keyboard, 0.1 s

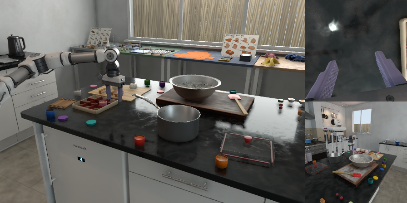R -195 449 1226, 0 100 0, -85 0 52, 62. Base. Camera 557, 0 36 93, 100 0 0

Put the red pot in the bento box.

> d10 r1 s21
